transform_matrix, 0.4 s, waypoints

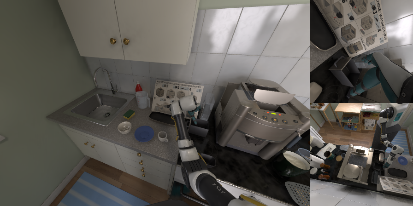R 522 -390 1081, -18 -43 -88, 92 -39 0, 96, tips 15 -11 123, 21 105 125, 4 105 125, -12 105 122, -28 103 103. Base. Camera 67 -37 1576, 79 -14 -59, -18 -98 -1
matrix: 0.347 0.921 -0.178 0.522 0.813 -0.390 -0.432 -0.390 -0.467 0.005 -0.884 1.081; gripper: 0.096; thumb: 0.015 -0.011 0.123; index: 0.021 0.105 0.125; middle: 0.004 0.105 0.125; ring: -0.012 0.105 0.122; little: -0.028 0.103 0.103
base: 0.000 0.000 0.000

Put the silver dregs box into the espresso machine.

matrix: 0.307 0.905 -0.296 0.553 0.655 -0.426 -0.624 -0.411 -0.690 -0.003 -0.724 1.034; thumb: 0.015 -0.011 0.124; middle: 0.004 0.104 0.125; ring: -0.013 0.106 0.122
